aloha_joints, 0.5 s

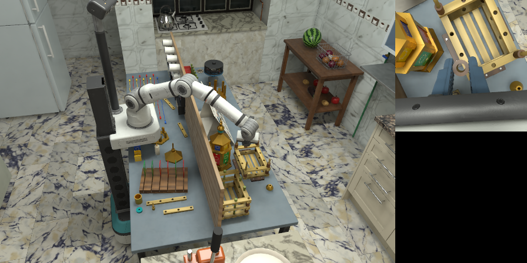R joints 45 55 61 26 76 61, 597 -400 245, 19 42 -89, 90 -43 -1, 19. Torso joints 600. Base. Camera 11 -1532 1369, 20 74 -64, 97 -26 0
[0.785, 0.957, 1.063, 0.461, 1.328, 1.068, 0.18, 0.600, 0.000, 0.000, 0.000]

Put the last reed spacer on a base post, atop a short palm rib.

[0.826, 1.078, 1.021, 0.500, 1.202, 1.127, 0.09, 0.600, 0.000, 0.000, 0.000]
